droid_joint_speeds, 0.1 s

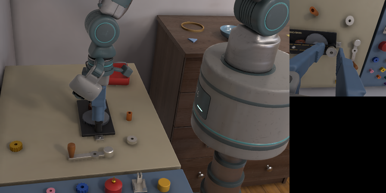R joints -18 38 114 8 26 16, 502 169 75, 0 6 -100, 9 99 6, 38. Torso joints 257. Base. Camera 523 991 652, -15 -84 -52, -99 11 10

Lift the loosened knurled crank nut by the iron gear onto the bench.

[0.02, 0.00, 0.00, -0.04, 0.04, 0.06, 0.78, 0.000, 0.000, 0.000, 0.00]
